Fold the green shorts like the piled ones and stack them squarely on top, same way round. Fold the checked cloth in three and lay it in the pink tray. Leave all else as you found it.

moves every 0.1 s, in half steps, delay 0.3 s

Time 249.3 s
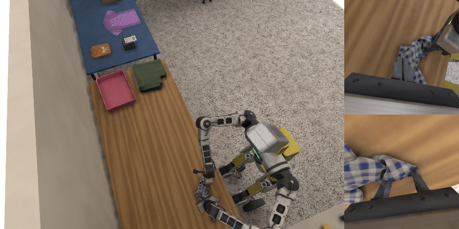C558 R537904361500600500494500600049e531807420 L523883328475584549589500546002e599825267

L490478486
L488478485496500499500
L490480486495500497500
L494488491
hold
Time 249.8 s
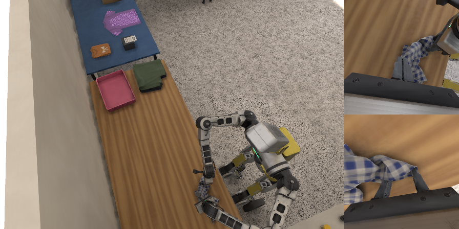C558 R537904361500600500494500600049e531807420 L521878325476586546589500547002e598822268

L500500500
R501508502
hold
R501506502500500500494
hold
R500506500500500500494
hold
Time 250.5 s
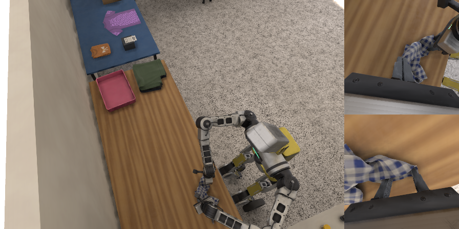C558 R537904361500600500494500600049e531807420 L520876323477587544588500547002e597821268

R500508500502500499494
hold
R500506500500500500494
hold
R501508502500500500494
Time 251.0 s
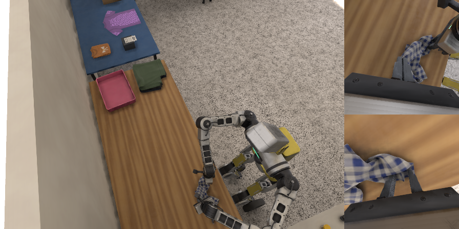C558 R537904361500600500494500600032e531807420 L520876323477587544588500547002e597821268

hold
R501506502502500499494
hold
R500508500500502500495
hold
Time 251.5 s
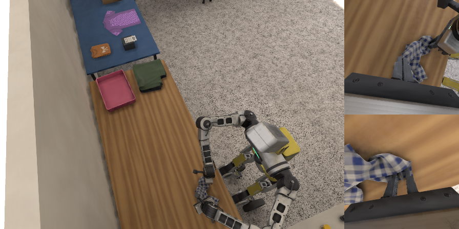C558 R537904361500600500493500600020e531807420 L520876323477587544588500547002e597821268

R501508502500500500497
hold
R501508502502500499497
hold
hold
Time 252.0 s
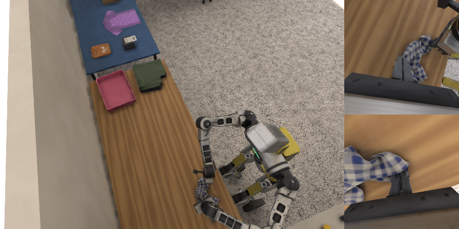C558 R537904361500600500494500600004e531807420 L520876323477587544588500547002e597821268

hold
R500506500
R499508498500500500504
hold
R501508496
R501506496
R501506496
R501506496
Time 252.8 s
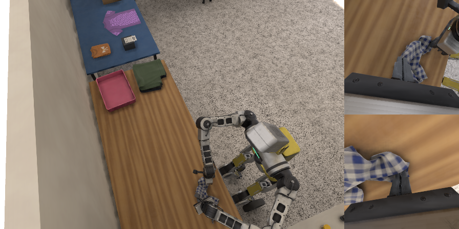C558 R537904361499600500494500600002e531807419 L520876323477587544588500547002e597821268

R501506496
R501508496
R501508496
R501506496
R501506496
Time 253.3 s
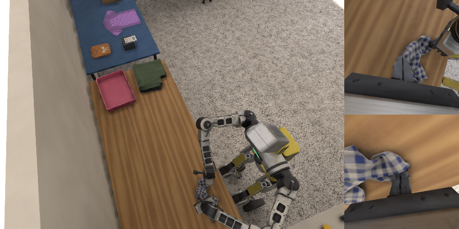C558 R537904360499600500494500600002e531807419 L520876323477587544588500547002e597821268

hold
R501508498
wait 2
R497494505500494500490 L502496499501500502500
R492480510502486501500 L502490499499502502500
R489466511502482501500 L504484499
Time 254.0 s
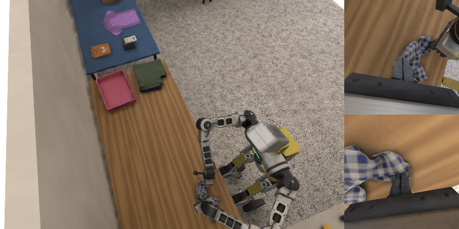C558 R537904359499600500494500600002e531808418 L520876323477587544588500547002e597821268

R489462513501482502500 L506482500499502502500
R485460514501480504500 L506484500497502503500
R487458514503478503500 L506482500497502503500
R487456514503478503500 L508480500499502502500
R488456516503476503500 L510478499499502502500
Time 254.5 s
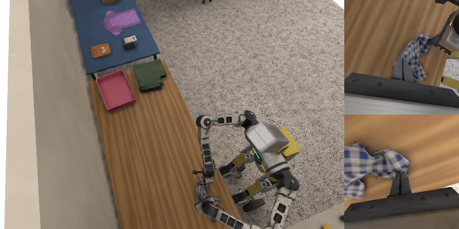C558 R535898362498600501482499598002e531804422 L521873323476587544589502546002e599819268

R488452516501476504500 L511478501497502503500
R486450516501474504500 L511476501497502505500e515482494
R488450518503474503500 L513472501497502505500
R490448517504474505500 L513472501
R488448516502472506500 L515470502497502505500
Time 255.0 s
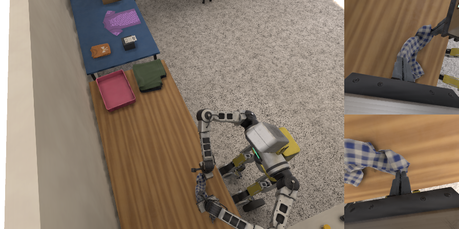C558 R532886366494600502462496592002e532798429 L523868323474587542590506544002e601817267

R488446516500472506500 L516468500496504507500
R490444515498472509500 L518466499496504507500
R490444517499472511500e518470535 L519464501495502505500
R490444515499470511500 L521462501496502507500
R490444515499470511500 L523462500494502508500
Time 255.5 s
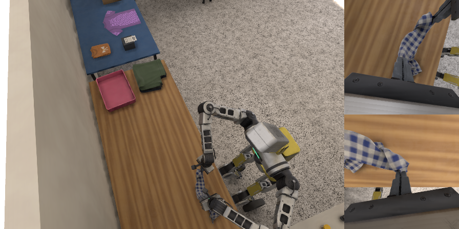C558 R528872370489599501440493580002e535791437 L527860323470587540590511542002e605813265

R490442515499470511500 L525462499494502508500
R490440515499470511500 L525458501496504507500
R492440515499470511500 L528456503496504507500
R491440513498470509500 L528454503494502508500
R491440511498470509500 L528452503494502510500
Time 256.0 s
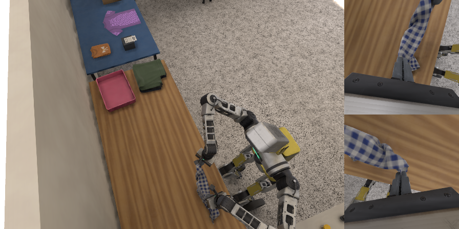C558 R526856374479598495422487561002e539785447 L533850323465586536590520540002e611809263

R492438510497470511500 L528452503496504507500e526480497
R494438508499470511500 L528450505496504507500
R494436508499470511500 L527448507494502508500
R494436508497470511500e521492530 L525448508494502510500
R498434507494472514500 L522444506496500509500
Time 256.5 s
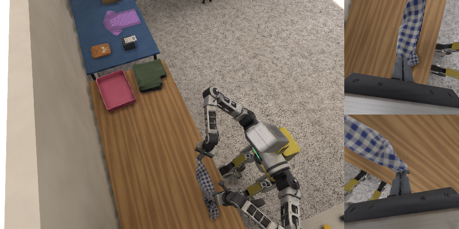C558 R523840378473595486409479537002e543783457 L540837324459585534589528537002e618805262

R504434507492474515500 L523442508497500511500
R506434509492474515500 L523440508495500512500
R509436510492474515500 L523440508495500512500
R513436511492476515500 L523438508494500510500
R517436510493476512500 L521438507496500509500e515474508
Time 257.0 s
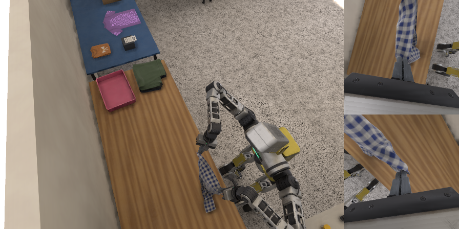C558 R523822380467591474406469513002e548782465 L547823326452582530586537534002e623800262

R520436511493476512500 L521438507497500511500
R522438511493478512500 L521438507497500511500
R524440512493480512500e518496522 L521438509496500509500
R524442512493480512500e518496520 L521440509496500509500
R525442510493480512500e514498515 L519440507496502509500
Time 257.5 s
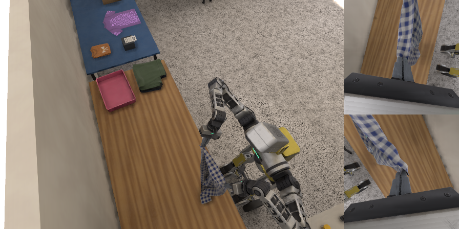C558 R527805383463584459410458494002e552783473 L553806328444578527582547533002e627794264

R525446510494480510500e511500511 L518442505496500509500
R525448510494480510500 L518444505496500507500
R524450510494482510500 L517446508496500507500
R523452508494484510500 L517448508496500507500
R522454506494484508500 L514450506496500507500
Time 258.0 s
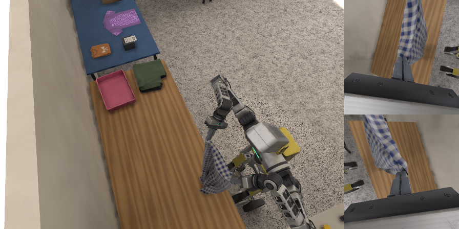C558 R533789386463577447417447481002e557782477 L558790330437574525577555531002e628788267

R521458507496486507500 L514456505498500507500
R512476505497492505500 L509472504
R504492501
L498500499501500502500
hold
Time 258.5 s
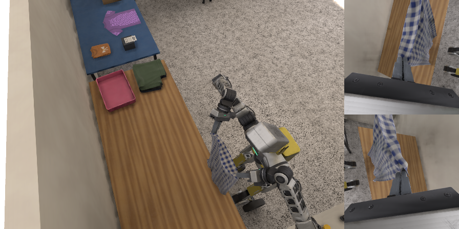C558 R539776388466571438425439472002e558782479 L563776331433571522574561529002e628782270

hold
hold
hold
hold
hold
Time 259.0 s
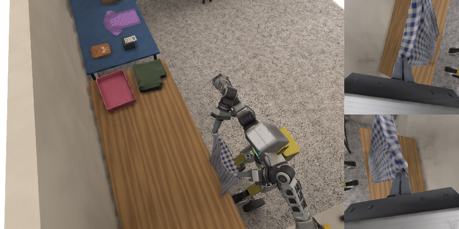C558 R540775388466570438426439472002e558782479 L563775331432570522573562529002e628782271

hold
hold
hold
hold
hold
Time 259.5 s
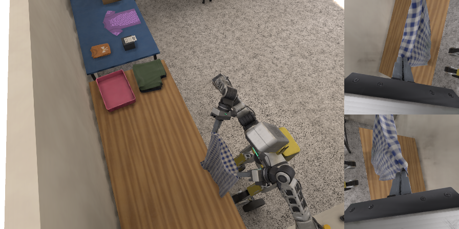C558 R540775388466570438426439472002e558782479 L563775331432570522573562529002e628782271

hold
hold
hold
hold
hold
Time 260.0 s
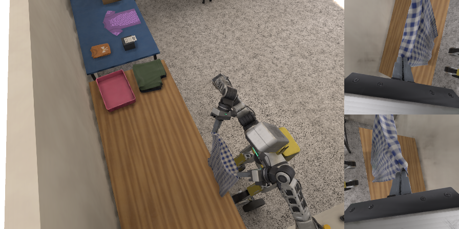C558 R540775388466570438426439472002e558782479 L563775331432570522573562529002e628782271

hold
hold
hold
hold
hold
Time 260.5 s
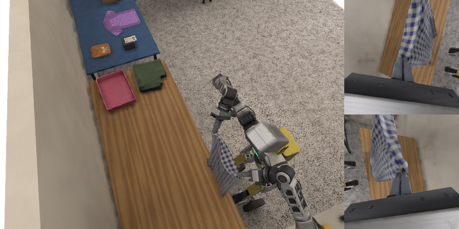C558 R540775388466570438426439472002e558782479 L563775331432570522573562529002e628782271

hold
hold
hold
hold
hold
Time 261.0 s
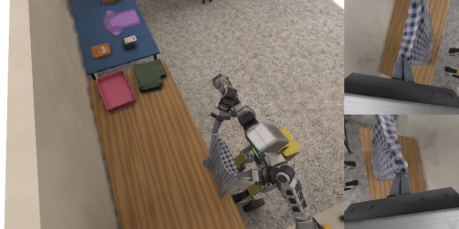C558 R540775388466570438426439472002e558782479 L563775331432570522573562529002e628782271

hold
hold
hold
hold
hold
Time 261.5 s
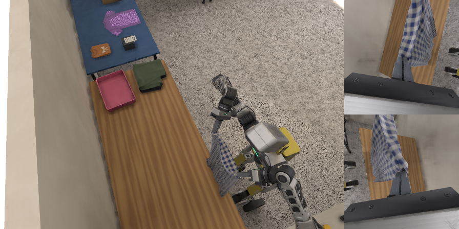C558 R540775388466570438426439472002e558782479 L563775331432570522573562529002e628782271

R496496499501500502500 L493498498498500501500
R489494497501500504500 L484498496
R475496492502500506500 L475500492496498501500
R464500489500500506500 L465500487495498504500e495496504
R455502487498502507500 L456498483496498507500
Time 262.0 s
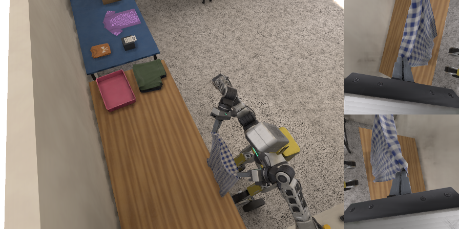C558 R540775388465570438426438472002e558782479 L562775331432570522573562529002e628782271

R448502485498502509500e494500491 L449498481496498507500
R439502481499502511500 L440500477494498508500
R430502480499504513500 L432500473492496510500
R421504478499504513500 L426500471491496513500
R416504475498504515500 L421500468491496513500
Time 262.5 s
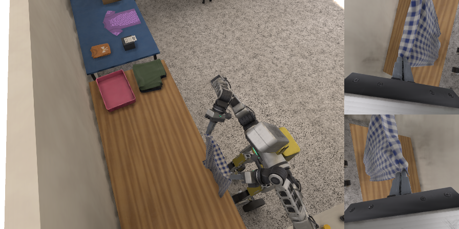C558 R530775385461568438430434472002e556782476 L552774328429568519570566528002e625781272

R412502474498504517500 L414500467491496513500
R408502473498506517500e480500472 L410502467491494513500e468500511
R403504473497506518500e481500470 L408502465490494515500e466500513
R403504471497506518500 L406502466490494515500e462502514
R402504469497506519500 L404502466490494515500e459504517
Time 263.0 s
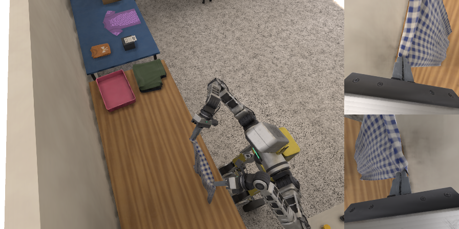C558 R509776379451562439438426475002e551783470 L532774320422562511563574524002e617783273

R402504469497506519500 L403502464490494515500
R405506470497506519500 L406504466490494515500
R407506471497508518500 L408506467490494515500
R412506472497508518500 L413504470490492517500
R416506473497508518500 L417504471490492517500
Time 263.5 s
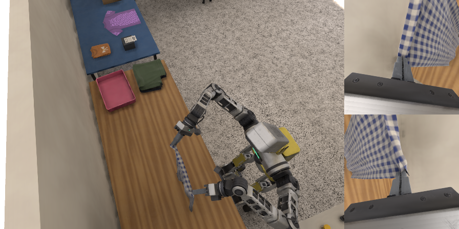C558 R483777371439552440449417479002e544783460 L506775311415553502552583520002e606783278

R421506476496506516500 L422504474492494515500
R428506478496506516500 L429506476493494512500
R436506480495506514500 L436506478493494512500
R443504482497506513500 L445504482493494512500
R453502486497506511500 L454504484494496510500
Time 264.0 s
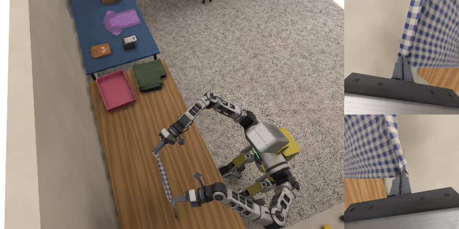C558 R459779363428541444461409484002e538787447 L483777303409541492539591515002e594786285

R461502488498504509500 L461502488496496507500
R471502491498502507500 L473500491498496507500
R482502495 L482502495
R500504500500500500500 L500506500500500500500
R516510506501500496500 L514510506501500496500
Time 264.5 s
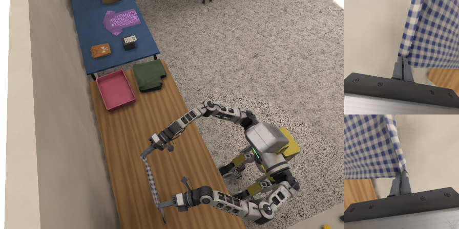C558 R445780359422532446470405488002e535791435 L469778298406532486531594512002e585790292

R526514512502500493500 L527514509502500493500
R530518512502500493500 L530518512504502493500
R535524513504498491500 L534522511506502490500
R540526516505498488500e509490539 L539526514505502488500
R545528519505498486500e511488541 L545528519505502488500e529490476
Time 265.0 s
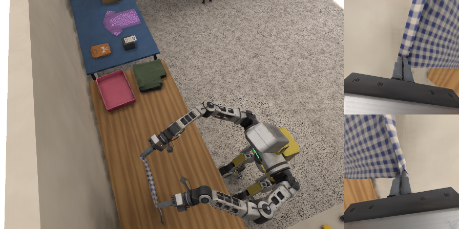C558 R446783359422533447469406487002e535791437 L470781298407533485532594512002e586790291

R549530520504498484500e509494541 L549530520506502486500
R551534521504498484500 L553534521508502483500
R556536522506498484500 L556538522508502483500
R560538523507498481500 L560540523508502483500
R563540524507498479500 L563540524507502481500
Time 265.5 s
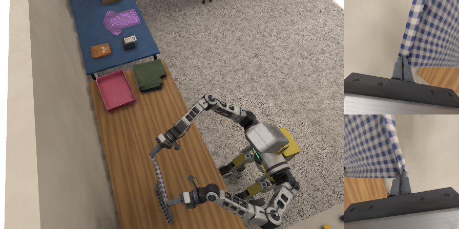C558 R457790364427543447459410484002e537789448 L481787303410543489541590516002e593789284

R565542524506498478500 L565542526509502481500
R567544525506496478500 L568544527511502478500
R569546527506496478500 L569546527511502478500
R570548529506498478500 L572548528511502478500
R570548529506498478500e516502535 L572550530511502478500
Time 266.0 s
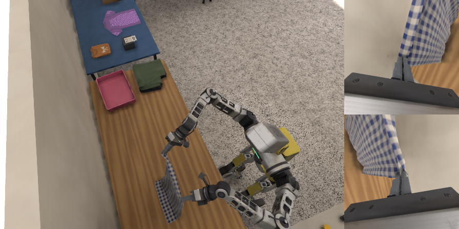C558 R473800370436557449445419478002e540790459 L497798309418557494555581522002e601789277

R571550526506498478500 L572550530511504478500
R570552529506498478500 L572552528511504478500
R569554527506498476500 L570554529511502478500e525508485
R568552527506496476500 L568554527511502478500e523508485
R568552527506496478500 L568552527511502478500e521512484
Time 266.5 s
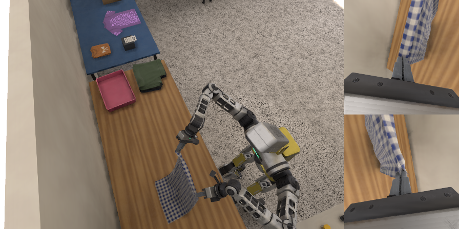C558 R492813378450571451431433473002e544792470 L516811317430572502569567527002e608792271

R565552526506498478500 L567552525511502480500e519516485
R563554524506498478500 L563554526511502480500e519514486
R560552523505498480500 L561552525512502482500
R558550522505498480500 L558550523510502483500
R553548521503498481500 L556548522510502483500
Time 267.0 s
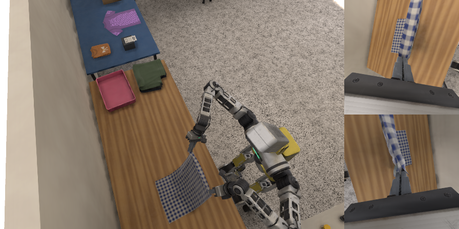C558 R510827385467582454419450468002e547797478 L535825324444582511581550532002e614795267

R549546522503500482500 L551546519510500483500
R547544520504500484500 L548544518508500485500
R544540517504498484500 L546542516509502487500
R539538514502498485500 L542538516507502488500
R535534513503500487500 L535536515507502488500
